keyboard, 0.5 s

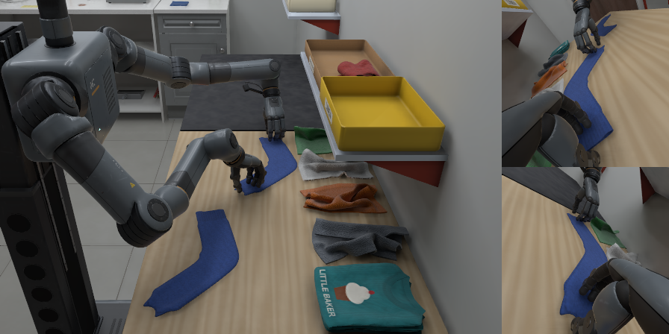R -14 759 1168, 3 100 2, 65 -3 76, 35, tips 17 21 123, 26 72 125, 6 73 124, -15 73 121. L 76 760 1509, 0 100 -3, -22 3 97, 36, tips 17 -21 123, 26 -73 124, 6 -73 124, -15 -73 121. Base. Camera 782, 0 51 86, 100 0 0

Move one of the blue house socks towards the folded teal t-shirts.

R> f7 L> f8 s1
